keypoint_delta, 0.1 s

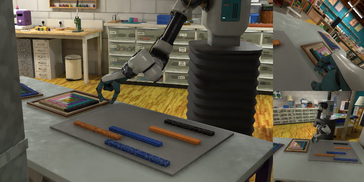R -118 414 1342, -20 97 10, -94 -22 27, 26, tips 15 26 125, 24 67 126, 6 68 126, -10 40 66, -21 39 59. Base. Camera 1316, 0 27 96, 100 0 0

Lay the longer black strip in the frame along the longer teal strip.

R541500477511501499499502485t500499500i500500500m500500500r500500500l500500500 B500500500
